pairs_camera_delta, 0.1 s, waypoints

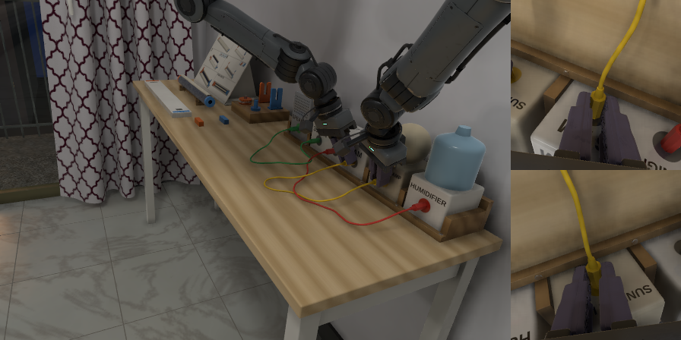R 281 17 844, 19 66 73, -40 -63 67, 13. L 232 -31 938, 41 86 30, -42 -12 90, 14. Base. Camera 415, 7 -90 -43

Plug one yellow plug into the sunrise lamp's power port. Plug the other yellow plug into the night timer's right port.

R: position x=+7 y=-4 z=+1 rotation rx=+0.4 ry=+0.7 rz=-0.3 grip=-13 | L: position x=+6 y=-5 z=+2 rotation rx=+0.1 ry=-0.2 rz=-0.8 grip=-14 | base forward=+0 left=+0 turn_left=+0.0
